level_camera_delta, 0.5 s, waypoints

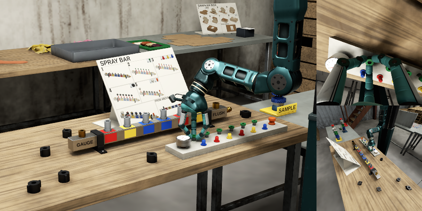R 126 604 1681, 0 100 0, 90 0 44, 15, tips 0 -15 152, 14 8 151, -15 8 152. Base. Camera 647, 0 28 96, 100 0 0

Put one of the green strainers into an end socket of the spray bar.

R482452500500499500485t500507497i490495495m509494495 B500500500
